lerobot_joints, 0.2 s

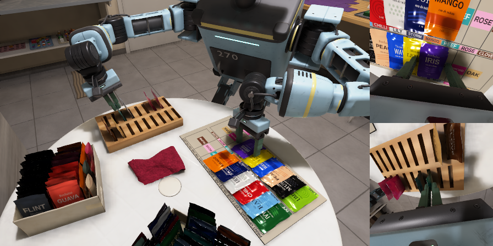R joints 122 42 -79 78 99 -104 -24, 575 -274 88, -23 12 -97, 85 -46 -26, 5. L joints 124 41 -95 122 80 -92 52, 452 180 24, 6 13 -99, -48 -87 -15, 72. Torso joints 254. Base. Camera 991 267 570, -64 -39 -66, -52 85 0
{"right_j1.pos": 121.7, "right_j2.pos": 41.8, "right_j3.pos": -79.0, "right_j4.pos": 77.9, "right_j5.pos": 98.8, "right_j6.pos": -103.6, "right_j7.pos": -23.6, "right_grip.pos": 5, "left_j1.pos": 123.9, "left_j2.pos": 41.4, "left_j3.pos": -94.8, "left_j4.pos": 121.8, "left_j5.pos": 80.2, "left_j6.pos": -92.3, "left_j7.pos": 51.9, "left_grip.pos": 65, "t1.pos": 253.7, "forward.pos": 0.0, "left.pos": 0.0, "turn_left.pos": 0.0}

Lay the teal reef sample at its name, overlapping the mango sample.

{"right_j1.pos": 122.2, "right_j2.pos": 42.1, "right_j3.pos": -78.8, "right_j4.pos": 78.9, "right_j5.pos": 98.4, "right_j6.pos": -103.8, "right_j7.pos": -22.9, "right_grip.pos": 6, "left_j1.pos": 124.3, "left_j2.pos": 41.5, "left_j3.pos": -94.4, "left_j4.pos": 121.6, "left_j5.pos": 81.0, "left_j6.pos": -92.7, "left_j7.pos": 51.4, "left_grip.pos": 71, "t1.pos": 253.6, "forward.pos": 0.1, "left.pos": 0.1, "turn_left.pos": 0.0}
